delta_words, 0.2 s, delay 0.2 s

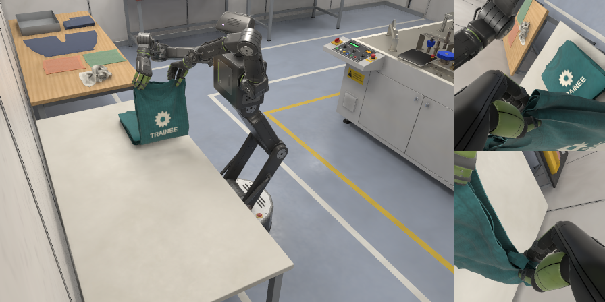R -395 863 1728, -40 90 -15, 46 5 -89, 2, tips 15 35 125, 22 52 126, 5 51 128, -13 47 122, -28 49 109. L -235 879 1808, -39 91 -15, 46 5 -89, 2, tips 15 -35 126, 22 -54 126, 4 -51 126, -13 -47 122, -28 -49 109. Base. Camera 1274, 1 58 81, 100 -2 0

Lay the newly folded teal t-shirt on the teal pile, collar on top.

R left 7 away 15 tipnear 1 close 2t503525490i497485494m500490495r500500500l500500500 L left 7 away 14 tipnear 1 close 2t501477492i499512496m500507497r500501500l500500500 B499431502
